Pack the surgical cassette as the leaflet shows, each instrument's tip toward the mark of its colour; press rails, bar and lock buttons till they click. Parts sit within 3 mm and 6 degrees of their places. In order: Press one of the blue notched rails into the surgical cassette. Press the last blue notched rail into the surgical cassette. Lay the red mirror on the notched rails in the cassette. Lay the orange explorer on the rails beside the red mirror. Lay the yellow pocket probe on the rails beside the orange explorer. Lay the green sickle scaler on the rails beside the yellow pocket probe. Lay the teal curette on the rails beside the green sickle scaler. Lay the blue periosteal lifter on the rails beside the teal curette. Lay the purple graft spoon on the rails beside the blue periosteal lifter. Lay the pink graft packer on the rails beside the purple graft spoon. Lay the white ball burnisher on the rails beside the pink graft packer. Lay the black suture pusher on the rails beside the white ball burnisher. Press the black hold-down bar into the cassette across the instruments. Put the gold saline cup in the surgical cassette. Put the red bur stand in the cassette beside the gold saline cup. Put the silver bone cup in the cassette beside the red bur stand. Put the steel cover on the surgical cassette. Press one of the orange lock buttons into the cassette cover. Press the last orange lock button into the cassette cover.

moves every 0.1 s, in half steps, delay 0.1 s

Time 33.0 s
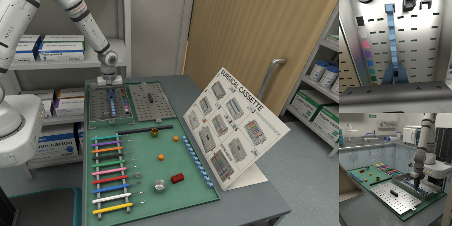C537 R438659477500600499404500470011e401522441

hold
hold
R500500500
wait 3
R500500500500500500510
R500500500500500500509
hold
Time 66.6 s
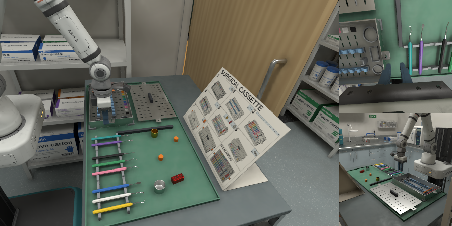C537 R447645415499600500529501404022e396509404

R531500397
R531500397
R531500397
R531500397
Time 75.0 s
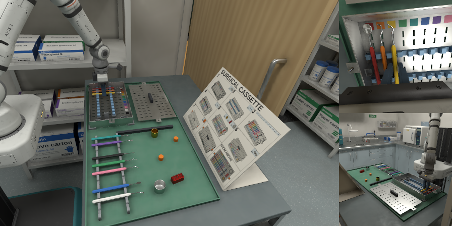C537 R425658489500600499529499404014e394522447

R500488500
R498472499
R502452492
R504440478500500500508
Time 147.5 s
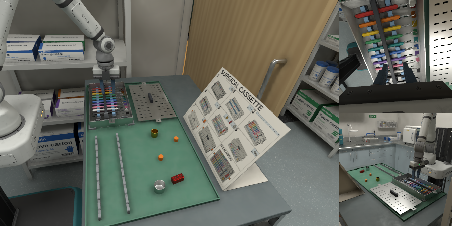C537 R441642465500600495599500511045e394513428

R580500432503538499500
R581500431503538499500
R583500431501536498500
R582500433501536498500
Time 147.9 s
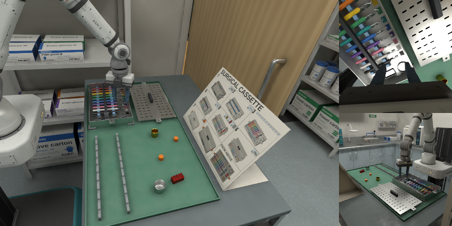C537 R459641451500600497598500482046e403515422

R582502433501536498500
R582500433501538498500
R580500432500538500500
R580502432500536500500
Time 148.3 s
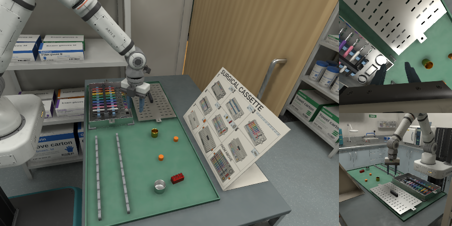C537 R477642436499600498589500455046e413520415

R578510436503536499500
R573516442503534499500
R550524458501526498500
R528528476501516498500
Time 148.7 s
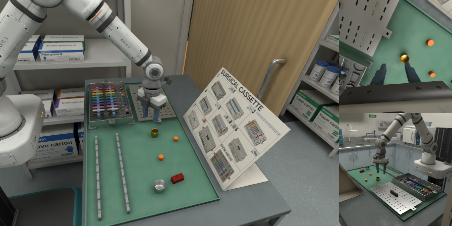C537 R493644423499600500575501434046e423527410

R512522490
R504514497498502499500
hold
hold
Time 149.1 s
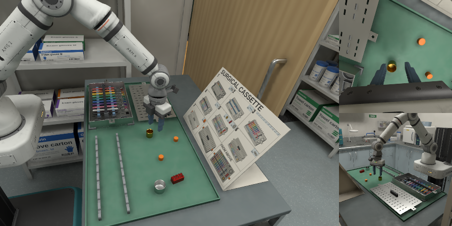C537 R496649421499600500571500430046e425529409

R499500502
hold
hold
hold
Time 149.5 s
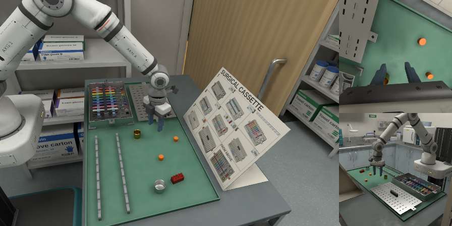C537 R496649421499600500571500430046e425529410

R488498496
R474498494
R451498491
R431500486
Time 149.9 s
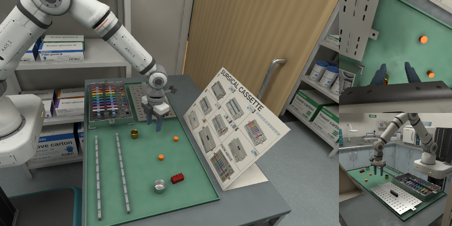C537 R492649420499600500572500430046e422526409

R427500484
R436500486
R455500491
R473500496
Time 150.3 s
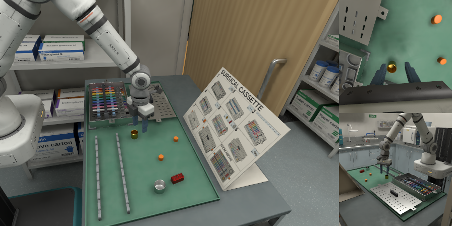C537 R477649417500600500572500430046e415520407

R488500496
R496500498
hold
hold
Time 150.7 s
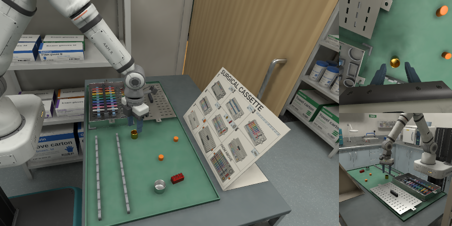C537 R475649417499600500571500430046e414519407

R498518499
R496536500
R496542500
R498534499
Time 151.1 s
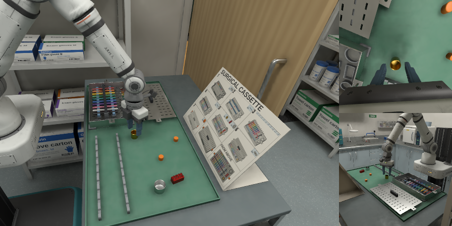C537 R474655417499600500571500430046e417522408

R500520500
R500506500
R500500500
R500500500500500500460
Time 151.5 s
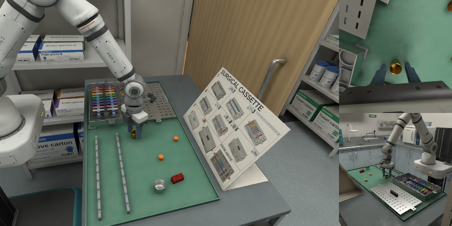C537 R474658417499600500571500430046e419524408

R500500500502500501460
R500500500500500500460
R498498499500500500465
hold
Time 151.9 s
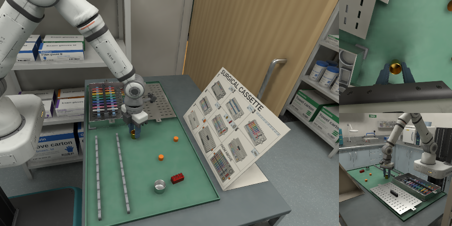C537 R474658417499600500572501430029e419524408

R500500500
hold
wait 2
R500488500
R498474499
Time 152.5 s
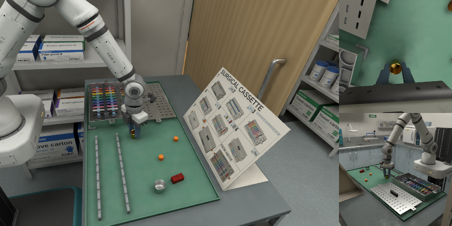C537 R474657417499600500572501430028e419523408

R492450503500508500500
R481434506500516500500
R458432517500522500500
R434440525500526500500
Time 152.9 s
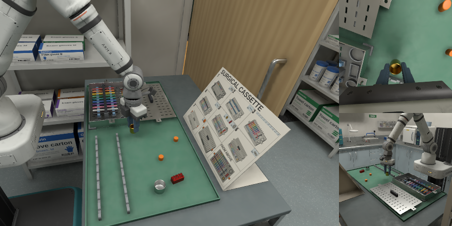C537 R472648417499600500567501426028e412518407

R417460533500526500500
R411478536500526500500
R408492537501526503500
R405500538501526503500
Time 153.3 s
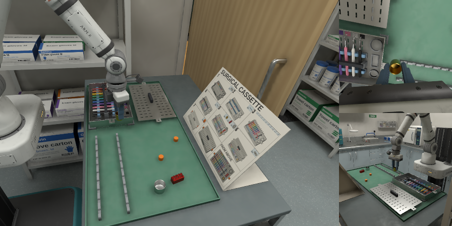C537 R453638425500600500549500413028e393508409

R405506538500526500500
R412516535500524500500
R437540525501518503500
R467560513501510503500
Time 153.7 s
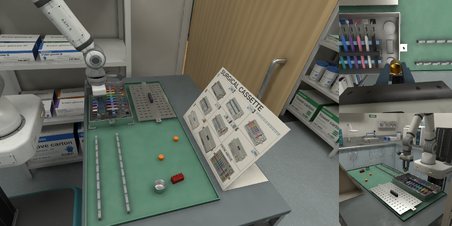C537 R434641432500600499532499405028e386506412

R488558505502504501500
R496542503
R498524499
R501514498
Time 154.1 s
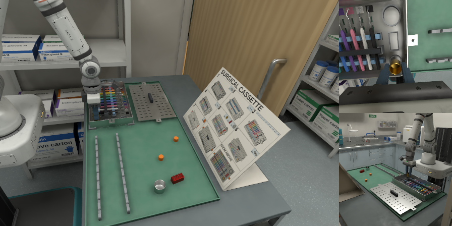C537 R431652434499600500529500404028e394510416

R502506501
hold
hold
hold
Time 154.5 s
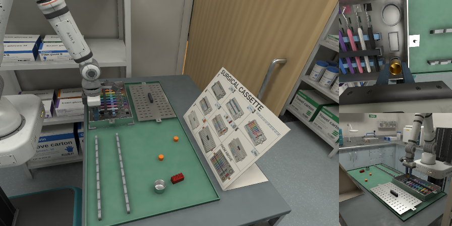C537 R431653434499600500529500404028e395510417

R501500498
R501502498
R500504500
R500508500
R500510500
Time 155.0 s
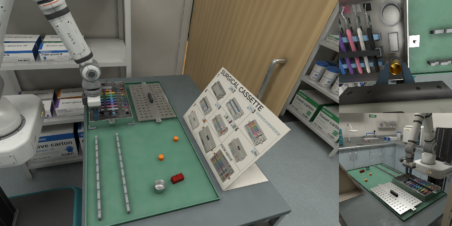C537 R431654434499600500529500404028e396511417

R500512500
R500510500
R498506499
hold
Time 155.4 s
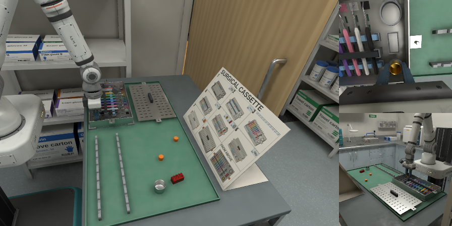C537 R431656434499600500529500404028e398512418

hold
hold
R500502500499500502510
R500502500499500502506
hold
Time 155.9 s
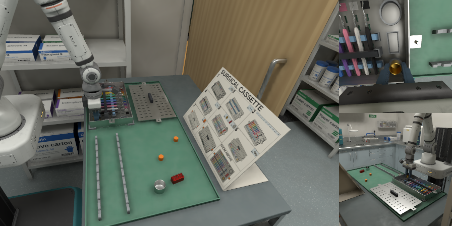C537 R431656433499600500529500404029e398512418

R500500500
hold
hold
hold
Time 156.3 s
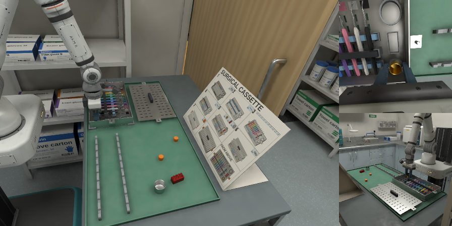C537 R431657433499600500529500404034e398512418

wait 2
R500486500
R500470500
R501444498
R506428492
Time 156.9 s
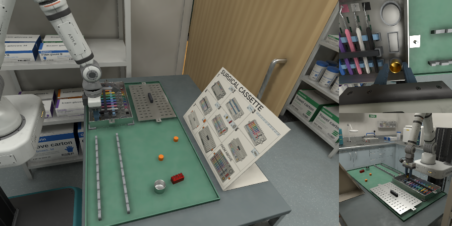C537 R431652433499600500530500404034e392508415

R536442468500496500500
R569468445
R588488434500496500500
R589496432498494499500
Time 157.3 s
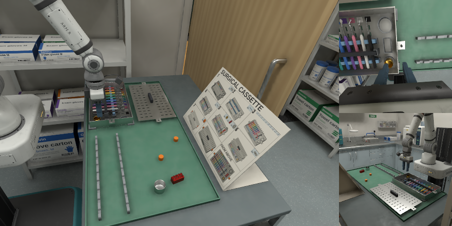C537 R442641425499600500531501405034e391507408

R585498432498494499500
R587500431500494500500
R589502432500494500500
R587502431498494499500
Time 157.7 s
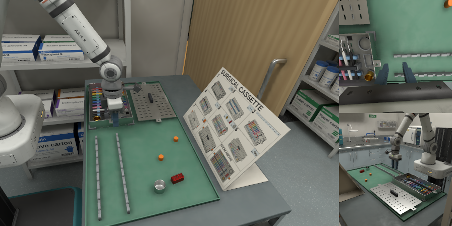C537 R461641411498600501536501407034e402512403

R587502431498494499500
R587500431498496499500
R587500431498496499500
R586500433499494497500
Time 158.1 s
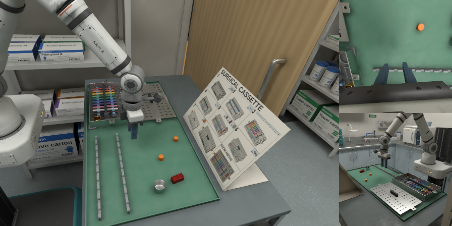C537 R480641396498600500539501408034e414519396

R586502433499494497500
R586500433498494499500
R586500433500494500500
R586502433501496498500
